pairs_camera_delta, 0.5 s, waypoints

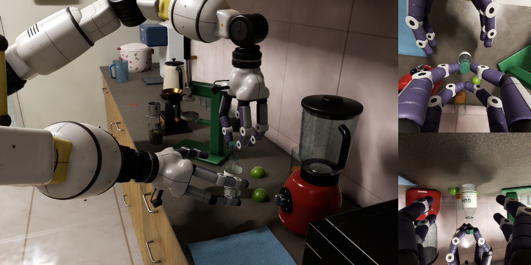R 56 137 1025, 77 18 61, -53 -33 78, 178, tips 30 -101 235, 29 102 235, -29 102 235, -29 -102 235. L 135 25 1047, 0 92 40, -40 -36 84, 25, tips 30 25 234, 29 -25 234, -29 -10 233, -29 10 233. Camera 627, 1 -92 -40

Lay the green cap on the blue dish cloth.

R: position x=+53 y=-55 z=-193 rotation rx=+0.4 ry=-4.0 rz=-1.7 grip=+2 thumb thumb_x=+0 thumb_y=-1 thumb_z=+0 index index_x=+0 index_y=+1 index_z=+0 middle middle_x=+0 middle_y=+1 middle_z=+0 ring ring_x=+0 ring_y=-1 ring_z=+0 | L: position x=+0 y=+0 z=+0 rotation rx=+0.1 ry=+0.0 rz=+0.1 grip=-15 thumb thumb_x=+0 thumb_y=-13 thumb_z=-5 index index_x=+1 index_y=+18 index_z=-7 middle middle_x=+0 middle_y=+17 middle_z=-7 ring ring_x=+0 ring_y=-18 ring_z=-8
